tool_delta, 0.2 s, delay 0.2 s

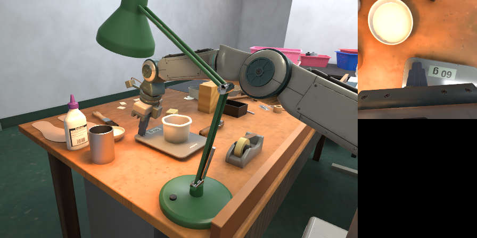R -114 340 752, -23 96 13, 42 -2 91, 0. Camera 373, 1 36 93, 100 -4 0

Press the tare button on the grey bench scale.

R502500493500500500501
